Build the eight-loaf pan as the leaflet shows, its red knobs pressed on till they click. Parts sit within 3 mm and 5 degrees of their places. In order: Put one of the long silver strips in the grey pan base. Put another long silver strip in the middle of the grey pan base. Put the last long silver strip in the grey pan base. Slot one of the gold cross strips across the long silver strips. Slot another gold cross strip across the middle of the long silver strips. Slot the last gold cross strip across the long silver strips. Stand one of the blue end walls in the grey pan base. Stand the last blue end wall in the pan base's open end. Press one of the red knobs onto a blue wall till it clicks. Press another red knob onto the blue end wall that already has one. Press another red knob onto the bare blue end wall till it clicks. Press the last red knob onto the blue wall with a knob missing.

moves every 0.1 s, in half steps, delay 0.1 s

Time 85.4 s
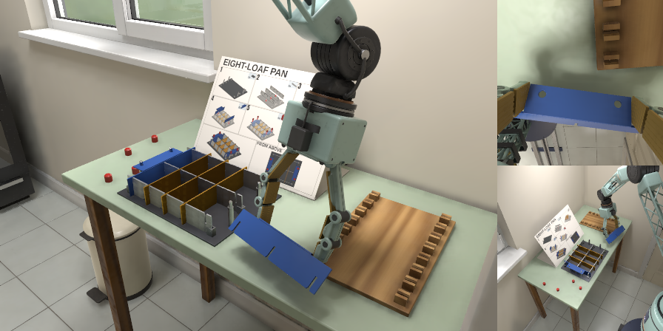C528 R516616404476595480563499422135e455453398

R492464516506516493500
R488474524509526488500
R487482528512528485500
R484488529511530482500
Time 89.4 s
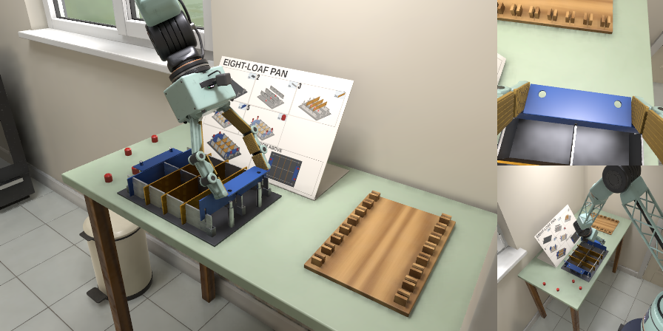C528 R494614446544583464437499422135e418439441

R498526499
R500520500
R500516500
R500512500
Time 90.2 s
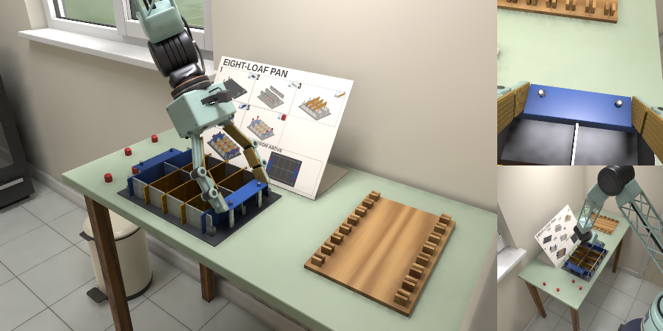C528 R494622446544583464437500422135e421444444

hold
R500502500500500500515
hold
hold
hold
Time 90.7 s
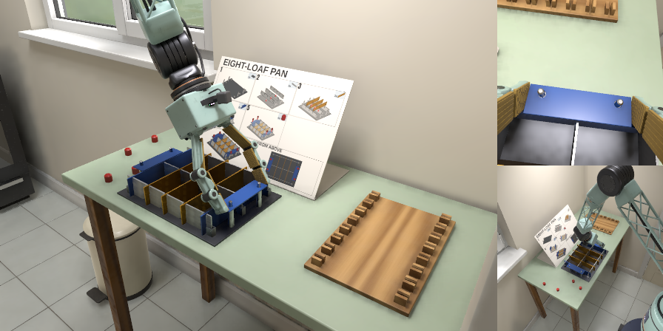C528 R494622446544582464437500422141e421444444

hold
hold
R500496500
R498474501
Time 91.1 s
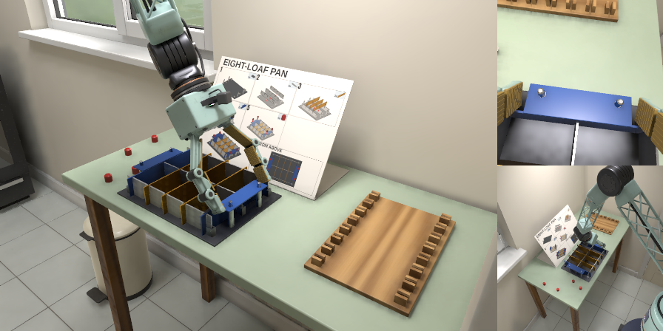C528 R494622446544583464437500422150e421444444

R492450506
R473438518505500505500
R452446533508502510460
R434466547509502513460
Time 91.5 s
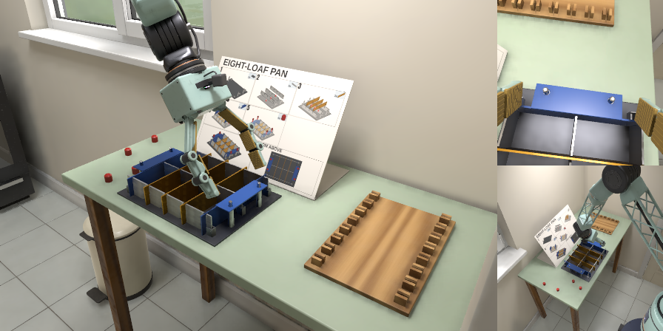C528 R488610450541585467437500422150e413435440

R421490558511500515460
R416504561512500518460
R413504562514500518460
R412506562514500518460
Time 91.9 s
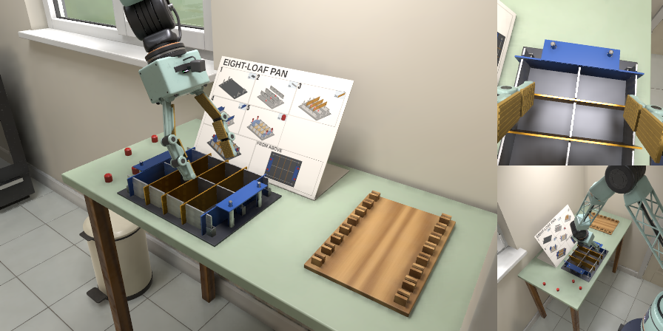C528 R470609463533591474438500422108e403430441

R412506562513502520460
R413506562513502520460
R413506562515500521460
R412506562515500521473
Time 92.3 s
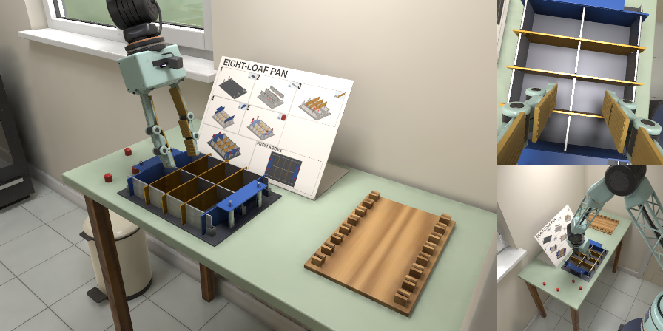C528 R451610476522596483437500422051e395427444

R412506562515500521500
R412508562515500521500
R414512560516500519500
R421524558516500519500
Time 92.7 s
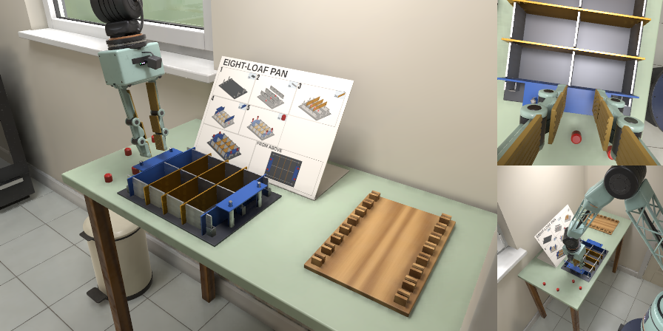C528 R432611490511599492437501422038e389426447

R429536550514500518500
R451540537510500517500
R470536521509500513500
R487522509
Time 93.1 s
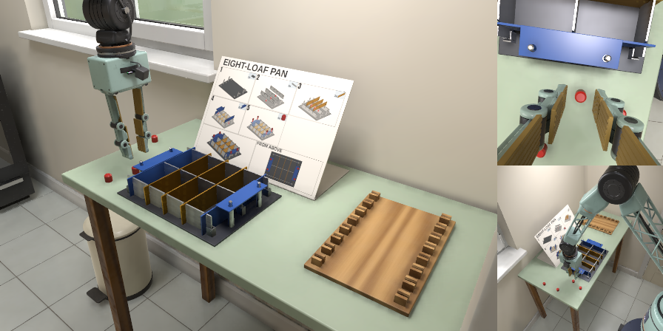C528 R421619498502600498437500422038e389430453

hold
hold
hold
R498518499
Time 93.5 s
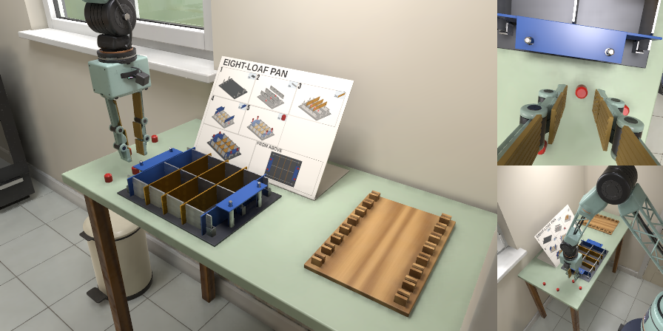C528 R420620498501600500437500422038e390430453

R498534499499500502500
R498542499
R498536499
R499530498502500501500
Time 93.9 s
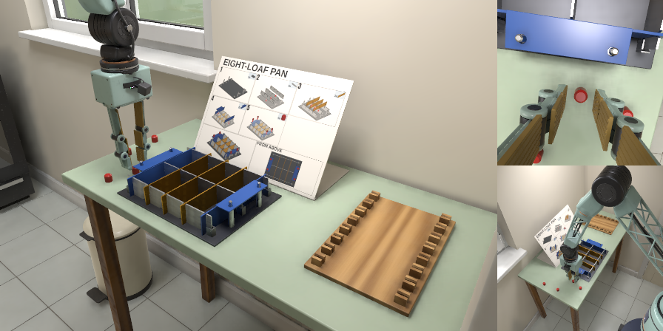C528 R420628498500600499437499422038e393436458

R498524499
R500512500
hold
hold
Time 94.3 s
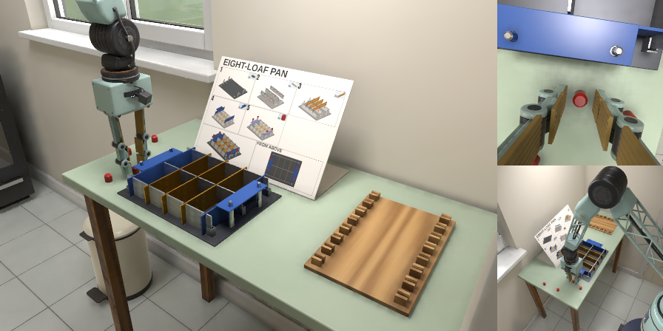C528 R420631498500600500437500422038e395438459

R500500500500500500462
hold
hold
hold
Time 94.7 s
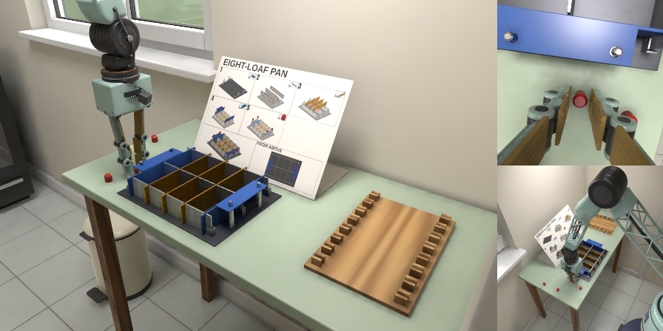C528 R420631498500600500437500422019e395438459

hold
hold
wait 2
R500480500
R501458496
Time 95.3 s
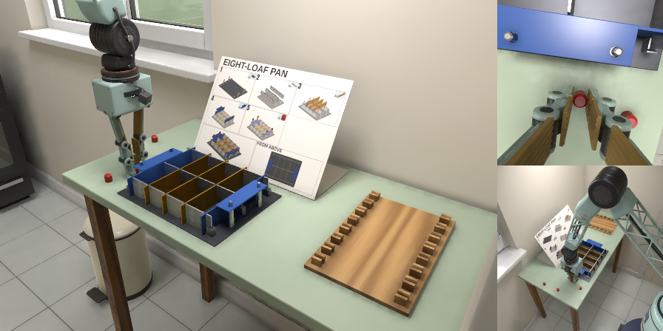C528 R420631498500600500437500422018e394437458

R509436482
R521428466
R532430448
R537442439
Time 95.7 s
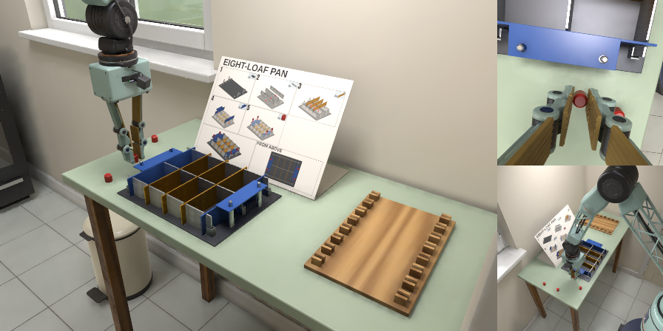C528 R423616493500600501437501422018e391426445

R533470447
R523492460
R513504481
R504502493
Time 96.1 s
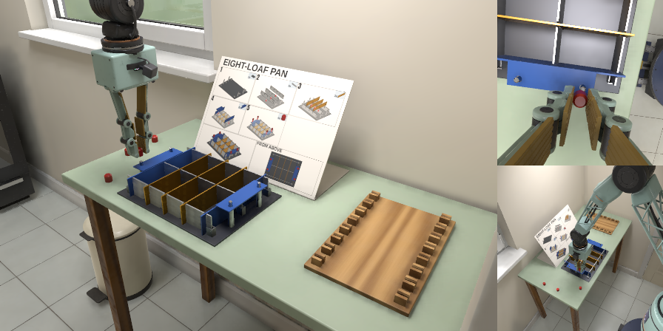C528 R429611483499600501437500422018e394423438

hold
hold
R501506498
R501514498
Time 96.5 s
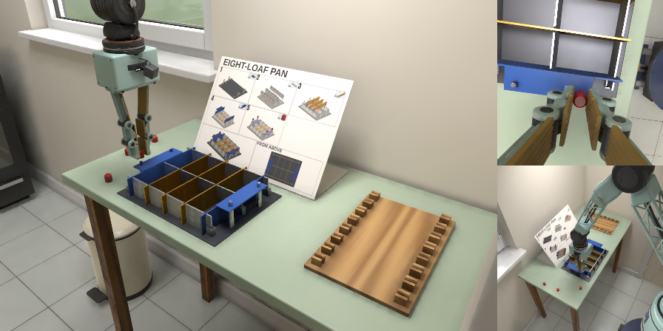C528 R429611482500600500437500422018e394423439

R500516500
R500512500
R500512500
R500512500
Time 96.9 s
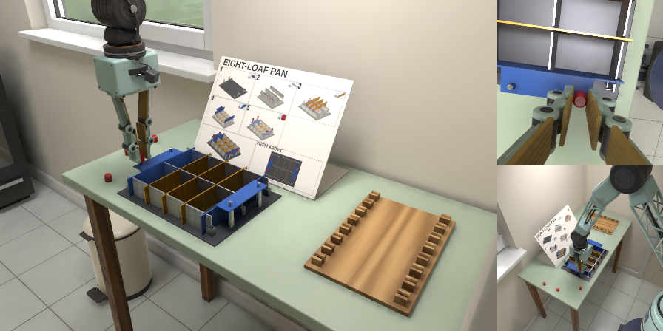C528 R429614482499600500437500422018e395425440

R500512500
R500512500
R500510500
R500508500
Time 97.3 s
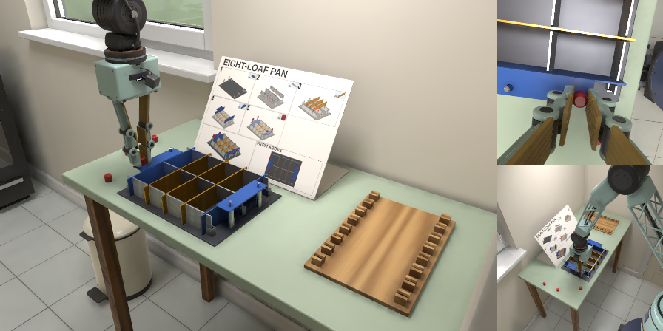C528 R429616482500600500437500422018e396426442

R500510500
R500512500
R500510500
R500506500
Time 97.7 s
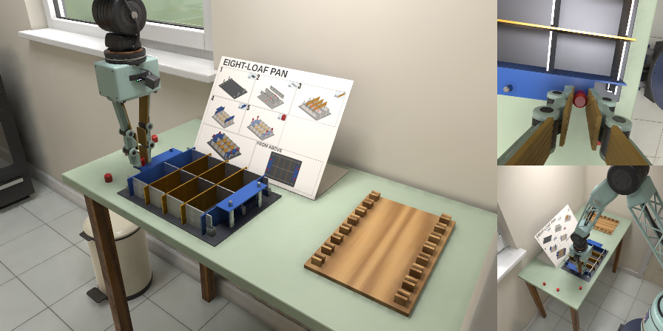C528 R429616482500600500437500422018e396426442

hold
hold
R500502500
R500498500
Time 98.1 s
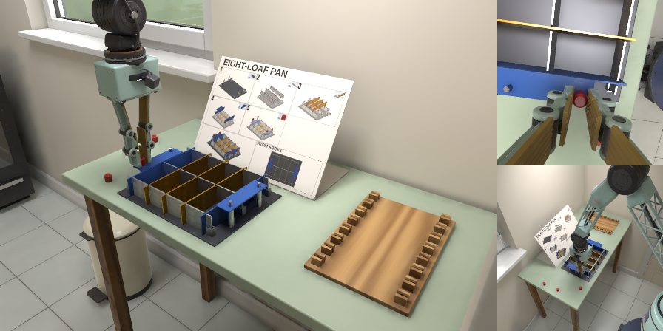C528 R429616482499600500437500422018e396426442

hold
hold
R500496500
hold
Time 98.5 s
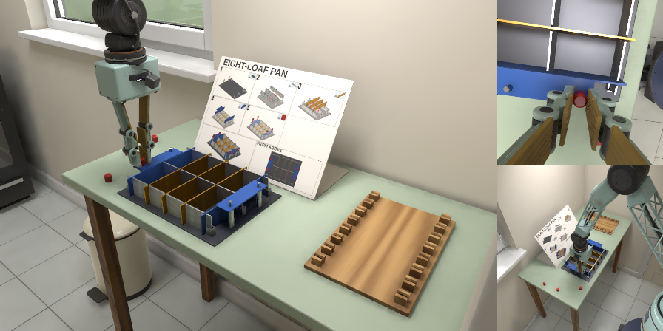C528 R429616482499600500437500422018e396426442

hold
R500500500
hold
hold
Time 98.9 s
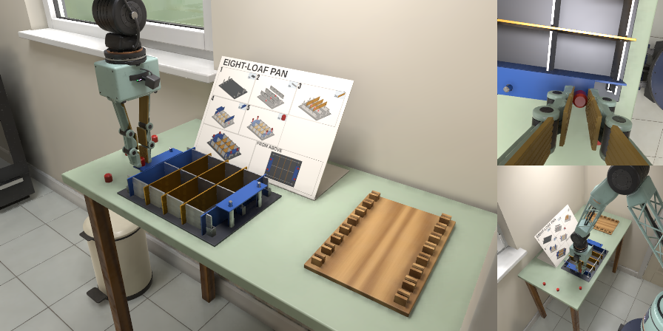C528 R429616482500600500437500422018e396426442

hold
R500500500500500500519
hold
hold
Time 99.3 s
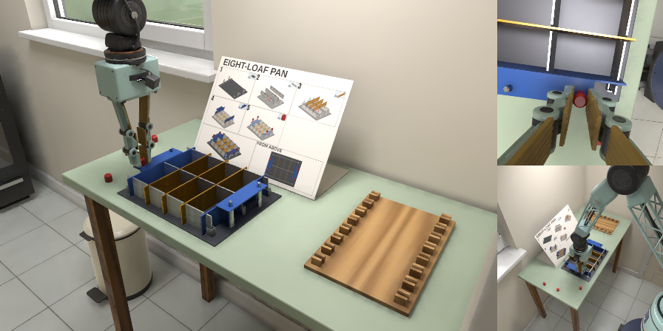C528 R429616482500600500437500422024e396426442

hold
R498492499
R496470501
R485454502
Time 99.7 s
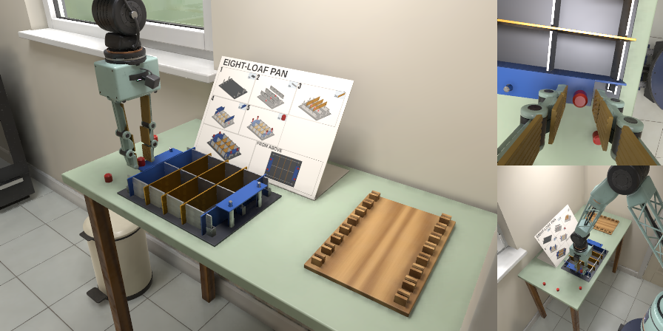C528 R429615482499600500437500422038e394424440

R465456505
R445476512
R425502518
R421526519
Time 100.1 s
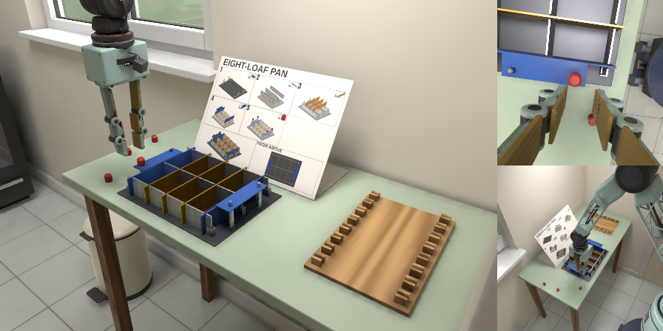C528 R420608484500600500437501422038e385420439

R430546515
R447552511
R467546508
R482530504
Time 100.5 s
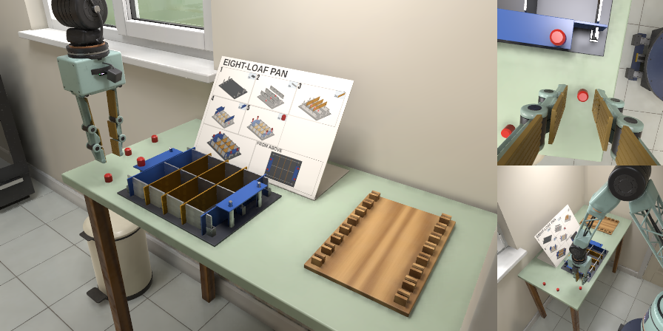C528 R406617487501600500437500422038e382424449

R494514500
hold
hold
hold
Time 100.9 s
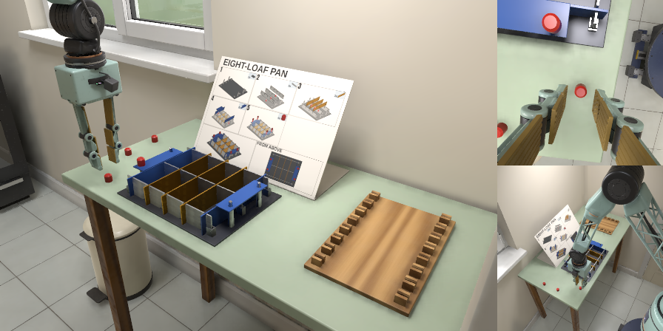C528 R405620487500600500437500422038e383425450

R498516499
R498532499
R500542500
R501538498
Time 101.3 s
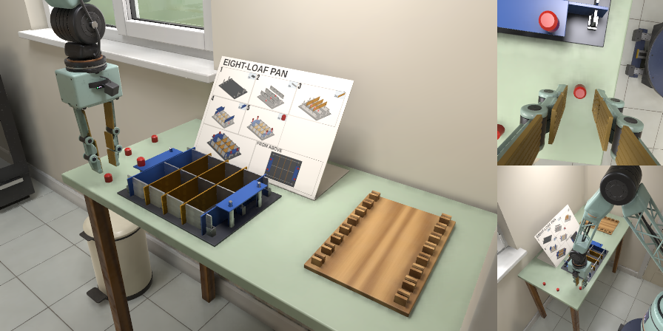C528 R404624487499600500437500422038e385429454

R501530498
R500522500
R500512500
hold
